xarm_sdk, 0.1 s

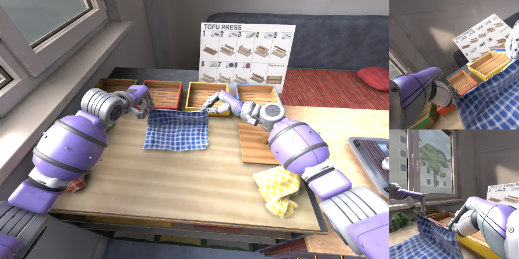R 619 -37 118, 9 79 -61, 81 30 51, 0, tips 13 51 121, 22 51 126, 2 52 128, -12 47 122. L 630 164 119, 31 -12 -94, -93 14 -33, 0, tips 15 -46 123, 23 -51 126, 4 -47 125, -13 -47 122. Base. Head 0 50. Camera 172 0 540, 64 0 -77, 0 -100 0
right.set_servo_cartesian([619.3, -37.4, 118.1, 140.2, -37.3, 137.4])
right.set_gripper_position(0)
right.move_thumb(13.0, 50.7, 121.2)
right.move_index(22.1, 50.6, 125.8)
right.move_middle(2.3, 52.4, 128.4)
right.move_ring(-12.3, 47.4, 122.0)
left.set_servo_cartesian([629.6, 164.4, 118.9, -160.8, -4.2, -99.8])
left.set_gripper_position(0)
left.move_thumb(14.7, -46.2, 123.2)
left.move_index(22.6, -51.0, 125.9)
left.move_middle(3.7, -46.6, 125.4)
left.move_ring(-12.5, -47.3, 122.0)
base.move(0.0, 0.0, 0.0)
head.move(0.1, 50.0)

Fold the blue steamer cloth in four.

right.set_servo_cartesian([598.1, -35.9, 114.7, 139.2, -32.6, 142.2])
right.move_thumb(20.5, 82.7, 99.8)
right.move_index(18.0, 23.6, 111.3)
right.move_middle(5.0, 34.2, 117.6)
right.move_ring(-12.3, 48.3, 122.0)
left.set_servo_cartesian([608.7, 164.5, 113.9, -157.1, -2.0, -100.1])
left.move_thumb(21.6, -83.8, 98.5)
left.move_index(17.1, -22.5, 110.4)
left.move_middle(5.6, -34.7, 117.6)
left.move_ring(-12.5, -47.6, 122.0)
head.move(0.0, 50.0)
